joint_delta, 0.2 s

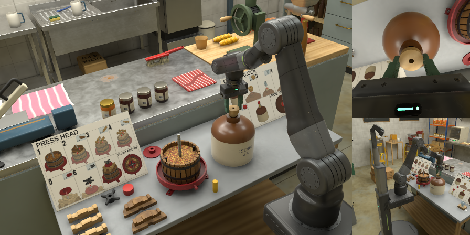R joints -4 39 78 0 63 10, 595 -23 1020, -1 0 -100, 11 99 0, 50. Torso joints 510. Base. Camera -474 692 1828, 77 -32 -55, -42 -90 -7

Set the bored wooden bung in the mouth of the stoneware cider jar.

R501508506500485499490 B500500500
